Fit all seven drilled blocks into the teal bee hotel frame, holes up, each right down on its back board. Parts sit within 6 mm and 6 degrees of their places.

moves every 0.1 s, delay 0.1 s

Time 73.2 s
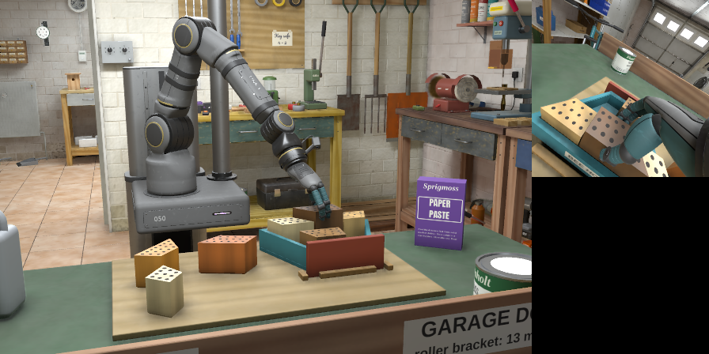C513 R532586549528596508526500403044t513508605i518564605m504564605e460489599

R499507499
R499506499
R498507500
R498507500
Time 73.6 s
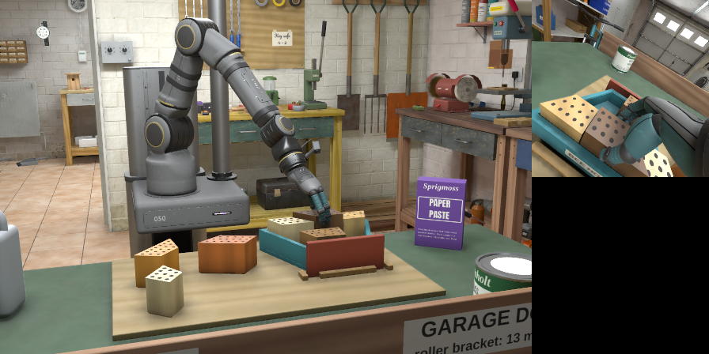C513 R532588549528596508526500403044t513508605i518564605m504564605e461489599

R498507500
R499507500
R499507500
R499505500
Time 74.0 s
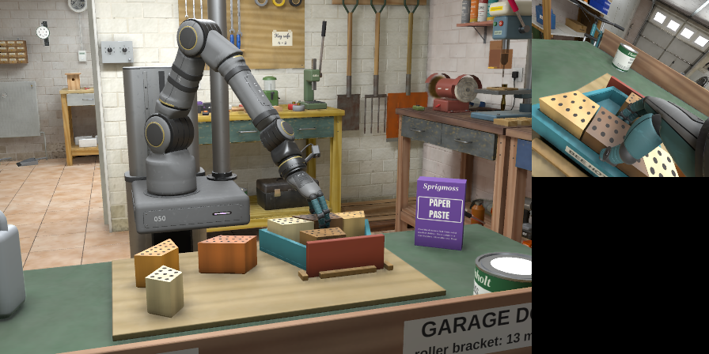C513 R532591549528596508526500403044t513508605i518564605m504564605e463490598

R499503500
R499499500t502522497m499492499
hold
hold
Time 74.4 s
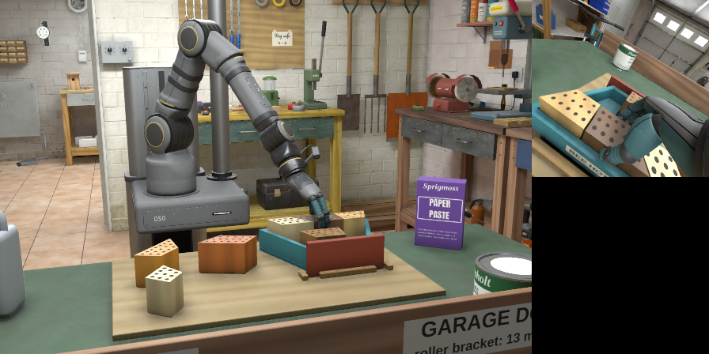C513 R532591549528596508526500403044t513508605i518564605m503564606e463490598

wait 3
Rt501514499i500491499m500495499
Rt500503500i500498500m500499500
Rt500499500i500501500m500501500
Rt500499500i500501500m500501500
Rt500498500i500502500m500502500
Rt500498500i500502500m500502500
Rt500494500i500508500m500509500
Rt500491500i500513500m500513500
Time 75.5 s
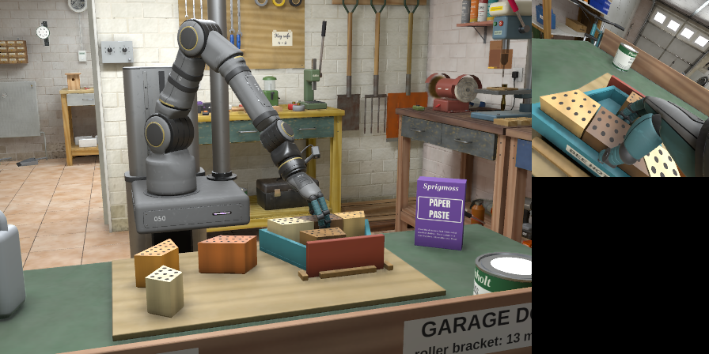C513 R532591549528596508526500403050t513505605i518568605m503568606e463490598

Rt500494500i500510500m501511499
Rt500498500m501505499
hold
R499498499
